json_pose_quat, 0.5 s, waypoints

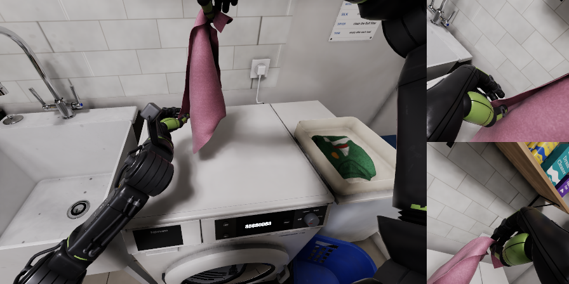R 508 -154 1270, 50 -28 -82, 73 -38 57, 0, tips 15 41 123, 21 56 124, 4 57 125, -12 53 121, -28 55 110. L 530 -76 1037, 59 -78 -20, -80 -60 0, 11, tips 15 -35 124, 21 -61 125, 4 -61 125, -12 -58 122, -28 -60 109. Base. Head -18 42. Camera 102 -27 1317, 71 -23 -67, -31 -95 0
{"right": {"position": [0.508, -0.154, 1.270], "rotation": [0.260, 0.818, 0.491, 0.149], "gripper": 0.000, "thumb": [0.015, 0.041, 0.123], "index": [0.021, 0.056, 0.124], "middle": [0.004, 0.057, 0.125], "ring": [-0.012, 0.053, 0.121], "little": [-0.028, 0.055, 0.110]}, "left": {"position": [0.530, -0.076, 1.037], "rotation": [0.280, 0.694, -0.347, 0.565], "gripper": 0.011, "thumb": [0.015, -0.035, 0.124], "index": [0.021, -0.061, 0.125], "middle": [0.004, -0.061, 0.125], "ring": [-0.012, -0.058, 0.122], "little": [-0.028, -0.060, 0.109]}, "base": [0.000, 0.000, 0.000], "head": [-0.315, 0.732]}

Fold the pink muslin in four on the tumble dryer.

{"right": {"thumb": [0.015, 0.044, 0.122], "index": [0.021, 0.053, 0.124], "middle": [0.004, 0.056, 0.125]}, "left": {"position": [0.528, -0.078, 1.036], "gripper": 0.000, "thumb": [0.015, -0.041, 0.124], "index": [0.021, -0.053, 0.125], "middle": [0.004, -0.051, 0.125], "ring": [-0.013, -0.047, 0.122], "little": [-0.028, -0.049, 0.110]}}
